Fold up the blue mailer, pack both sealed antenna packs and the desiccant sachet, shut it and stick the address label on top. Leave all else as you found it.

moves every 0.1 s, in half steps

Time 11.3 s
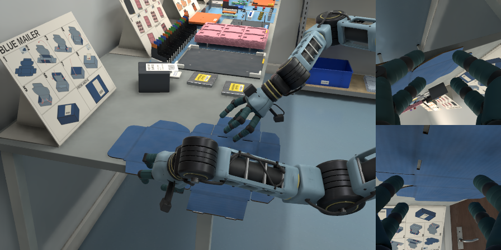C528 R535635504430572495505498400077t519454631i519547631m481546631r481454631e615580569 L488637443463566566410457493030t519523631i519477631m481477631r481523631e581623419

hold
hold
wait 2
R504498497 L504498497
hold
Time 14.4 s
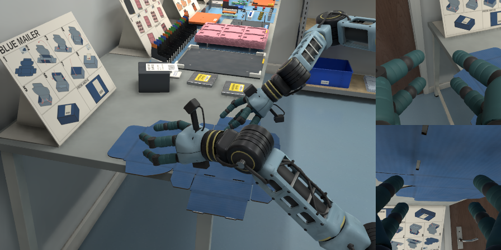C528 R535635504430572495505497400077t519454631i519547631m481546631r481454631e616580569 L487608434419526553555500584030t519523631i519477631m481477631r481523631e593635386

L489480504480498519500
L477460507459498540500
L465432512433496563500e456474472
L461404521405496588500e442462459
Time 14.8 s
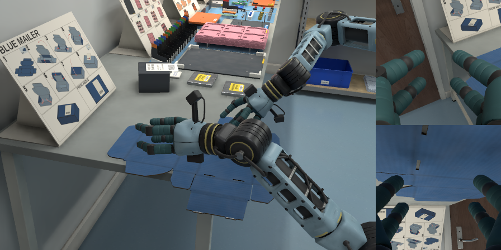C528 R535635504430572495505497400077t519454631i519547631m481546631r481454631e616580569 L484605435416522549553519583030t519523631i519477631m481477631r481523631e590633384

L467376533378496613500e431450450
L483356550352496636500e427438444
L508352572331494657500e428426437
L536370592313494671500e431414430
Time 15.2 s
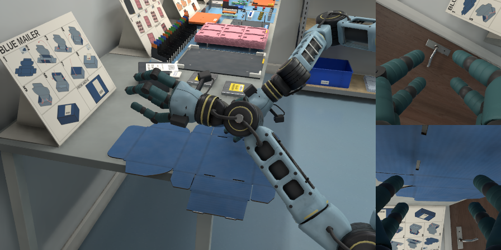C528 R535635504430572495505497400077t519454631i519547631m481546631r481454631e616580569 L479581442409491540504595531030t519523631i519477631m481477631r481523631e578624376

L560414608300496680500e439404423
L573478607292496683500e450396419
L571550589289500679500
L556618551291504671500
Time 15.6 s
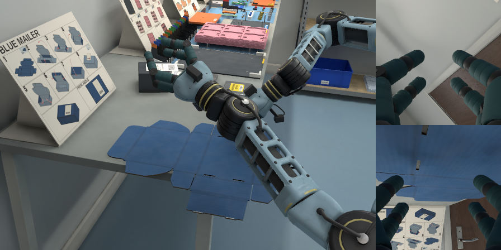C528 R535635504430572495505497400077t519454631i519547631m481546631r481454631e616580569 L489572460433467566426530440030t519523631i519477631m481477631r481523631e569609363

L529666500299508655500
L504690449313512635500
L483688406331512610500
L473666383353512586500
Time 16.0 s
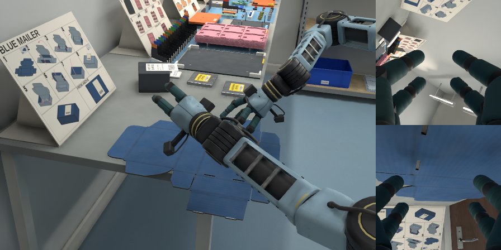C528 R535635504430572495505497400077t519454631i519547631m481546631r481454631e616580569 L492601458449507586450417477030t519523631i519477631m481477631r481523631e570594351

L472630381382510564500
L477590403414508541500e513464473
L486552436450506523500e507478486
L495524469476502509500
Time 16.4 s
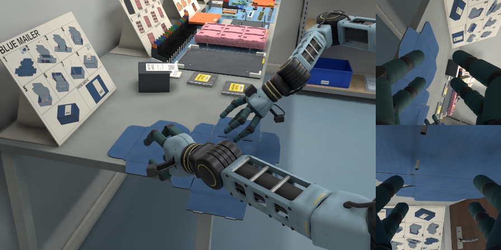C528 R535635504430572495505498400077t519454631i519547631m481546631r481454631e616580569 L488619441446536576476407527030t519523631i519477631m481477631r481523631e572588346

hold
hold
hold
hold
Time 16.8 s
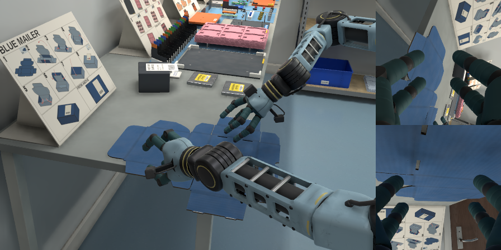C528 R535635504430572495505498400077t519454631i519547631m481546631r481454631e616580569 L488621439446540574478408533030t519523631i519477631m481477631r481523631e572587345

hold
hold
L503498504
hold
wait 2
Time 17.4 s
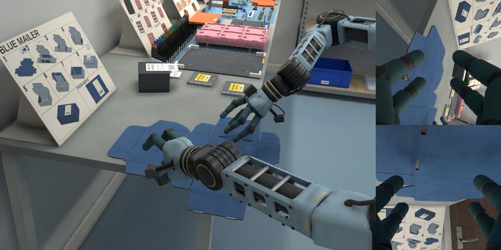C528 R535635504430572495505498400077t519454631i519547631m481546631r481454631e616580569 L488621439446540574478408533030t519523631i519477631m481477631r481523631e572587346

R505500489501496503500e497510496 L504510500523488469500
R507502475502492505500e496526494 L506522501545476437500
R510506465503488508500 L506534501564466411500
R509508462503486508500 L506538501569462400500
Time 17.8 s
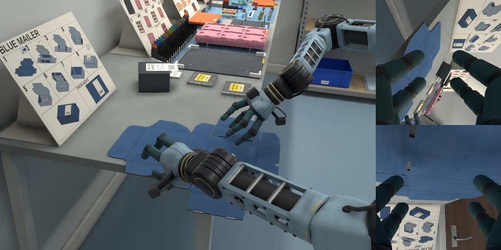C528 R536636500429570493509499400077t519454631i519547631m481546631r481454631e615582568 L489625439449539577445417506030t519523631i519477631m481477631r481523631e572589346

R509510467501488507500e495528491 L506538501568460397500
R509512471501490507500e499530493 L507536499566462394500
R508516477e501532494 L507536499564462393500
R505518485500494504500e502530492 L506538501562464392500
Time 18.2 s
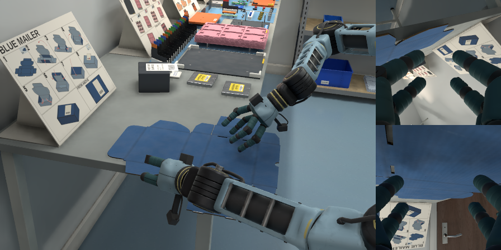C528 R537637496427568489514500401077t519454631i519547631m481546631r481454631e615587567 L489630439454538580414459470030t519523631i519477631m481477631r481523631e573593347

R504522491e504526495 L499538506560464391500
R502522496e505528494 L489536510558464390500
R503522499e506524496 L475534521556464390500
R502520501500500500500e506522496 L462534529555464389500
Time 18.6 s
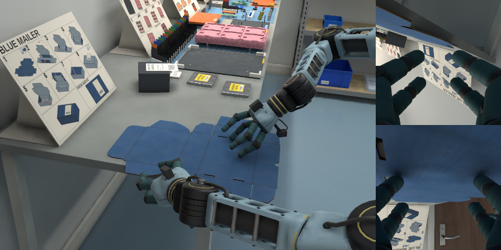C528 R537641494427567488516500401077t519454631i519547631m481546631r481454631e616591566 L488637441461536585419529450030t519523631i519477631m481477631r481523631e570597352

R502512501e504516495 L453532535551466387500
L445532541548466388500
L445532551544468393500
Ri500499501 L449530567538472405500
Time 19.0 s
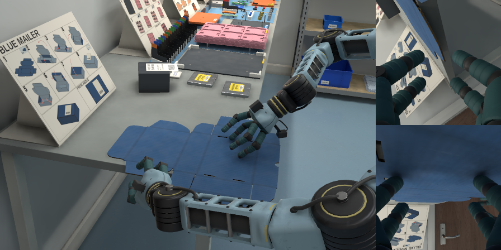C528 R537641494426567488516500401077t518453631i519546631m481546631r481454631e616593566 L479643449468533589473586457030t519523631i519477631m481477631r481523631e563599366

L463524582524480434500
Rt501501501 L477518591512490466500
L489510570
hold
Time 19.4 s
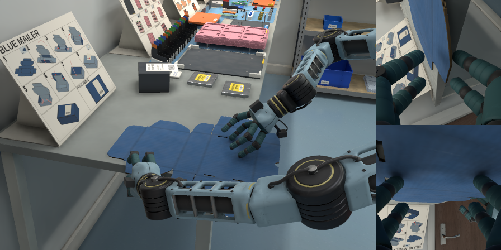C528 R537641494426567488516500401077t518454631i519547631m481546631r481454631e616593566 L474646461470533590495593464030t519523631i519477631m481477631r481523631e558600384

hold
hold
Rt501501500
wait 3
L498500499
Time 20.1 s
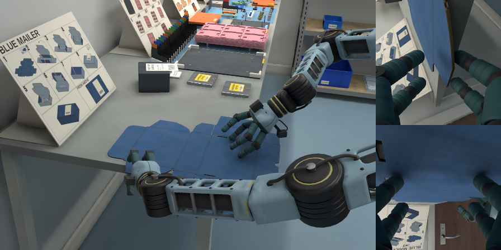C528 R537641494426567488516500401077t518454631i519547631m481546631r481454631e616593566 L474646462469533589494593464030t519523631i519477631m481477631r481523631e557600386

Ri500498500
hold
hold
Rt502501500
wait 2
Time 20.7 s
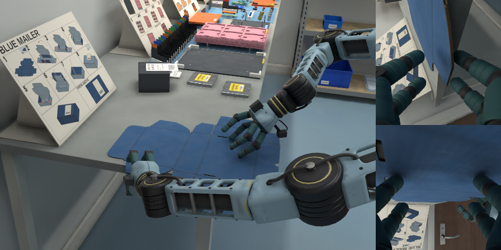C528 R537641494426567488516500401077t519454631i519546631m481546631r481454631e616593566 L474646462469533589494593464030t519523631i519477631m481477631r481523631e557600386

L512474503498516514500
L521450508497532530500
Rt501502500 L533432509498546541500
Ri500497501 L543430507501550545500
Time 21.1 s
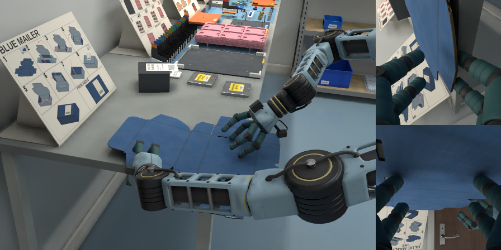C528 R537641494426567488516500401077t519454631i519547631m481546631r481454631e616593566 L477639463480530593474590465030t519523631i519477631m481477631r481524631e557598386

L553434505502552547500
L560440504504550548500
L567446503505548551500r500497500
L574450502507546556500r500496499
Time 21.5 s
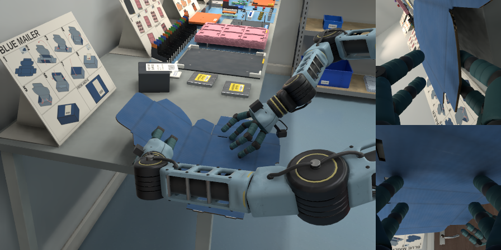C528 R537641494426567488516500401077t519454631i519547631m481546631r481454631e616593566 L485630464496527596446580475031t519524632i519477631m481477631r481526632e556596382

L584450495506546571500t500498499
L595446487508544590500r500496499
L606452477509542604500t500497499r500496499
L611464471512542610500r500496499
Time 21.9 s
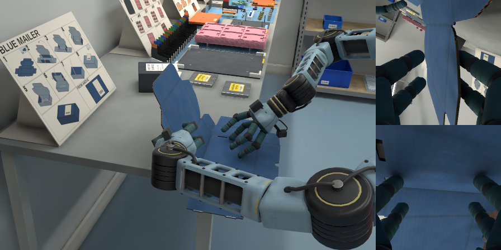C528 R537641494426567488516500401077t519454631i519547631m481546631r481454631e616593566 L500622462508525597412547495032t518525631i519477631m481477631r481524631e560596369

Ri500496501 L610482468519542611500t500497499
Rt501502501 L606498468528548606500
L592514468532560597500t500497499
L576522470531574585500t500497500r500498500
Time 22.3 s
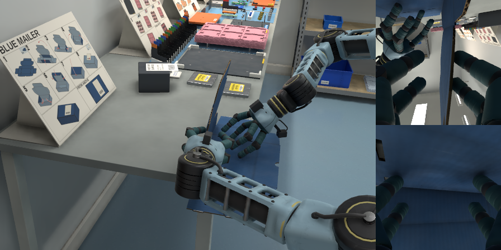C528 R537641494426567488516500401077t519453631i519546631m481546631r481454631e616593566 L519621456522521595406480526030t518523631i519477631m481477631r481522631e567600358

L559526473520584571500
L543526478509584560500
Rt500503500i500495500m500496500r500504500 L528518487502562538500
Rt500506500i500490500m500490500r500509500 L511508494499530517500r500499500
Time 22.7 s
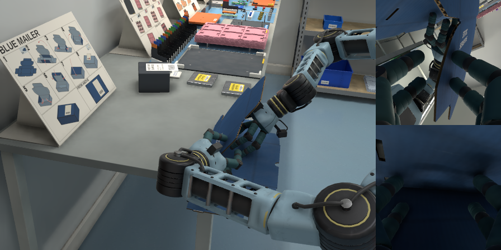C528 R537641494426567488516500401077t518454631i519547631m481545631r481455631e616593566 L527625452552526581434451558029t518522631i519477631m481477631r481522631e563601367

Rt500507500i500489500m500489500r500511500 L496496505496486489500
Rt500506500i500490500m500494500r500507500 L480484515495448469500
Rt501504500i500493500m500500501r500501500 L465478519493428450500t501500500e533500436
Rt501502500i500495500m500504500r500496500 L452474522488422437500r500501500
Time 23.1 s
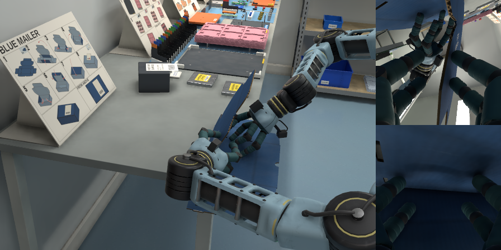C528 R537641494426567488516500401073t518456631i519545631m481538632r481463631e616593566 L523622455534522591415466540029t519522631i519477631m481477631r481521631e566601362

Rt501500500i500496500m500505500r500495500 L439476522479430426500t500501500
Ri500497500r500495500 L425480522474440419500t500501500
Ri500498501m500504500 L412488514474450410500
Rt501499500r500497500 L400500501478458406500
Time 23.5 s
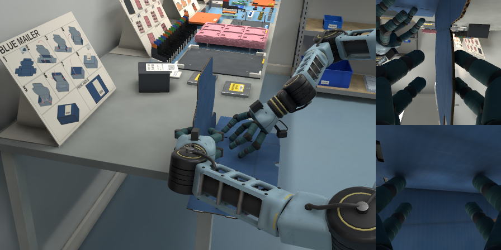C528 R537641494426567488516500401073t518456631i519546631m481542631r481458631e616593566 L510620458514524596401513511030t519523631i519477631m481477631r481523631e565597360

L395514484484460402500
R504506502504498500500m500502500 L398524467488464408500t500506500i500494500m500494500r500506500
R517484492517490497500i500499500 L432520443481474442500t500519500i500482500m500482500r500518500
R535460481534478494500r500499500 L474510428470490484500t500522500i500478500m500478500r500523500
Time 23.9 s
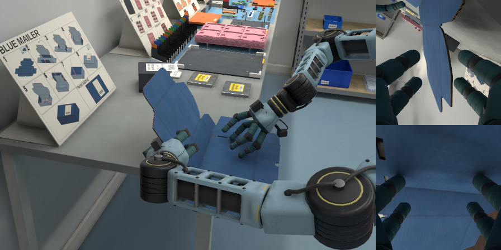C528 R537641494427567488517501402074t519456631i519546631m481544632r481457631e616593566 L496623453509526596416553493041t519529631i519472631m481472631r481528631e560595368

R550454468553464490500t500498500i500501500m500502500r500497500 L525496437453510524500
R559462459566454487500i500501500e440458476 L566490458439524549500
R560478457573446481500 L589490489432538559500
R560486457574442479500 L599498516428546559500
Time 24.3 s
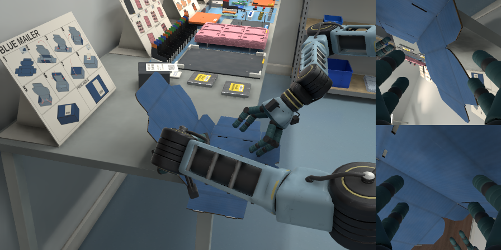C528 R547635488434575496544534417076t519454631i519546631m481545632r481454631e609587563 L505623445509559580405529490075t519546631i519455631m481455631r481546631e562585357

R557490458573438477500 L601508548431548552500
R557490458571436476500 L600518574436548543500
R560494457571436476500e428458437 L595528594444546535500
R561504460569438484500e431466426 L587540601450542527500
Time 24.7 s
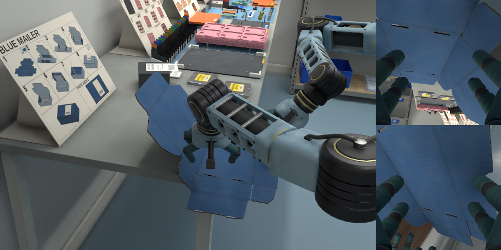C528 R556634481444582506572553456076t519454631i519546631m481546632r481454631e597581554 L521627456509585552401505510075t519546631i519455631m481454631r481546631e559577362

R554532466563454512500e433484417 L567556602462532520500
R540556477550472539500e435496403 L543570596474522512500
R504560491532486550500e445484410 L524580571486512507500
R474550503518494542500e463480434 L513580544494506504500
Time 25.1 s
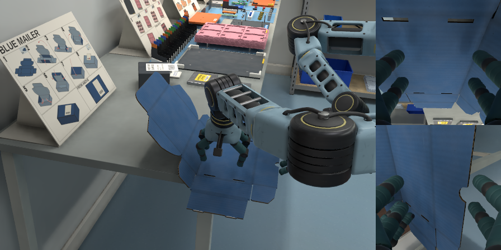C528 R561642478428567517565574484076t519454631i519546631m481546632r481454631e586579540 L528639470509593537403501523075t519546631i519455631m481454631r481546631e552576379

R465530508509498524500e482484467 L507558519
Re494494489 L504532506
hold
hold
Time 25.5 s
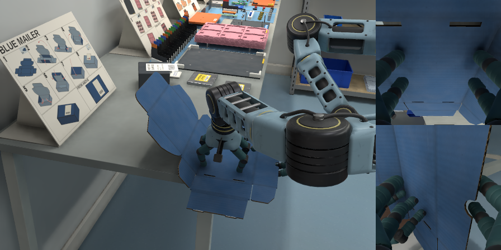C528 R557644479423561518560579487076t519454631i519546631m481546632r481454631e584577535 L528643472508593536403500523075t519546631i519455631m481454631r481546631e552579382

Lt499500500
Li500498501
hold
hold
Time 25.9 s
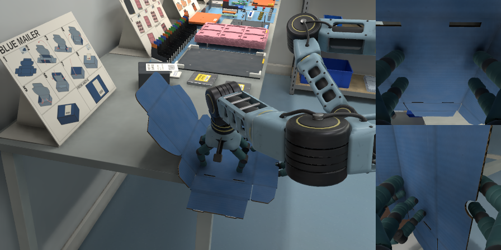C528 R557644479423562518560579487076t519454631i519546631m481546632r481454631e584577535 L528643472508593536403500523075t518546631i519455631m481454631r481546631e552579382

Lt500500501
R501500503
Li500498501
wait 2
R500480500
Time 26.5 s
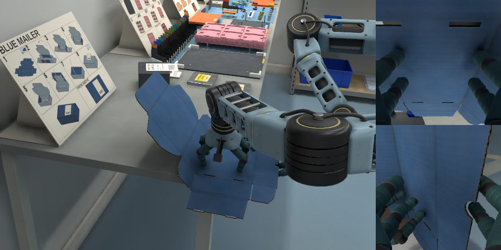C528 R557644479423562518560579487076t519454631i519546631m481546632r481454631e584577536 L528643472508593536403500523075t518546631i519455631m481454631r481546631e552579382

R500462500
R500448500e503466512 Lt501500500
R496448503499500497500e504454511 Li500497501e500506500
R489454506495500482500i500499500m500499499e515446529
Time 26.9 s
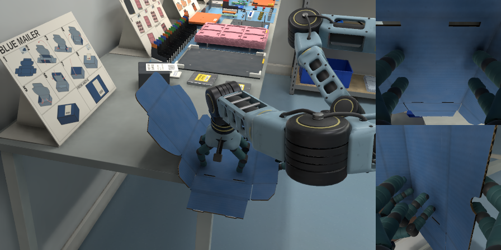C528 R557638479423562518560579487078t519454631i519548631m481548631r481454631e585572537 L528643472508593536403500523075t519546631i519454631m481454631r481546631e552578383

R476462509492500461500e527446546
R462468511485502438500i500496500 L503514499t500501500i500497500
R452474513480502420500m500496500
R443484513475500407500i500495500m500495500
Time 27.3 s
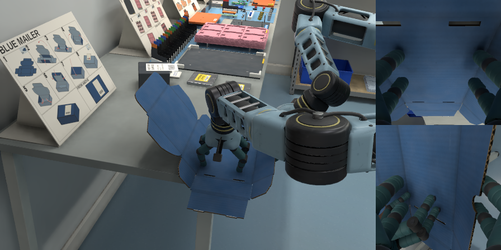C528 R552634481444582515580558482079t519454631i519549631m481549630r481454631e589565544 L528643472508593536403500523075t519546631i519455631m481454631r481546631e552578383

R439492513472500400500i500494500
R435504511471500398500i500494501m500494501 Li500496500
R437516512470500395500i500494501
R440526509472500400500i500494501m500494501
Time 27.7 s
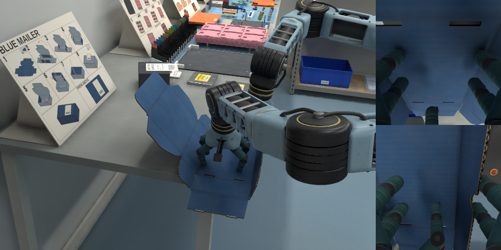C528 R543635483498600503597503477077t519454631i519547631m481547631r481454631e588568543 L528643472508593536403500523075t519546631i519455631m481454631r481546631e552578383

R447534508472500409500 Li500495500
R465528503481500438500
R484518501m500495500
R505514498500502500500i500495500
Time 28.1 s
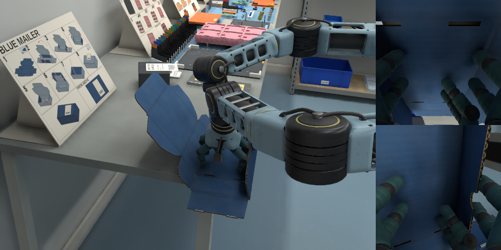C528 R538639483538592492590461480077t519454631i519547631m481547631r481454631e581577527 L528643472508593536403500523075t519546631i519454631m481454631r481546631e552578383

R520518496506502520500 Lt499500500
R531524495510502536500i500493500 Li500495500
R537526493510500540500m500494500 L503510499
R531522495507500532500m500495500r500501500 L503490499
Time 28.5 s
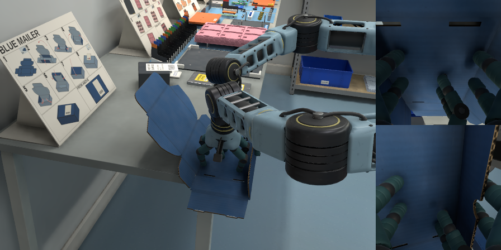C528 R540641483528596494594472479075t519454631i519545631m481545631r481452631e584575535 L528643472508593536403500523075t518546631i519455631m481454631r481546631e552578383

Ri500497500m500496500 L504466497t500495500i500502500m500505500r500495500
Rr500506500 L508442479t501488500i500511500m500512500r500488500
Ri500499500m500499501r500508501 L512428455t501488500i500512500m500512500r500488500
Rr500508501 L520436430t500488500i500512500m500512500r500488500
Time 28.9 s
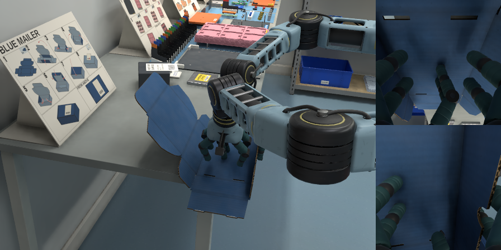C528 R543643482516599496596484478074t519453631i519543631m481543631r481452631e586574539 L529636469508593536403500523060t519537631i519461631m481463631r481538631e553575378

Rt500502501i500501500m500500501r500506501 L522446411t500495500i500510500m500505500r500495500
L525456401t500495500i500505500m500505500r500495500
Ri500501500m500501500 L525460401i500505500r500496500
Rt500503501i500501500 L520472425t500491498i500513497m500514497r500486497
